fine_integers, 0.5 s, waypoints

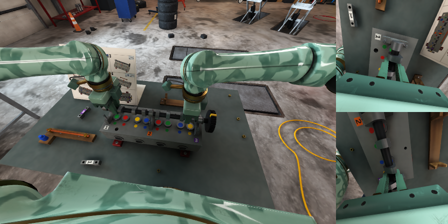R 383 -28 166, 0 0 -100, 100 0 0, 19. L 383 262 168, 0 1 -100, 100 0 0, 19. Base. Camera 134 12 530, 59 9 -80, 15 -99 0
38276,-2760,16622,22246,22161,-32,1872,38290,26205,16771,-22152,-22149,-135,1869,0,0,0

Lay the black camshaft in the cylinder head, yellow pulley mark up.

38189,-2643,15691,22228,22204,-55,0,38098,26221,15513,-22191,-22217,-46,0,-1,1,-4
